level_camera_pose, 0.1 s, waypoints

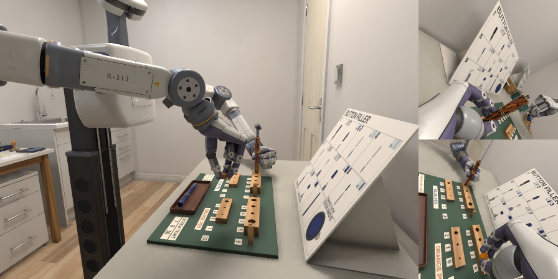R 28 180 537, 0 100 0, 82 0 57, 7, tips 15 35 124, 24 58 125, 6 56 125, -10 42 56, -22 41 51. L 171 233 842, -58 -1 -81, -81 -8 58, 9, tips 15 -34 124, 24 -57 126, 7 -58 125, -10 -43 56, -22 -41 51. Base. Camera 1121, -1 18 98, 100 3 0
R507545384500600500582500557007t500500500i500500500m500500500r500500500l500500500 L543558461442499419419492558009t500500500i500500500m500500500r500500500l500500500 B500500500

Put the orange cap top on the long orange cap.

R510540391500600500584500554000t502510497i499494499m500495498r501499501 L543558461442499419419493558000t503476491i498512495m499510495
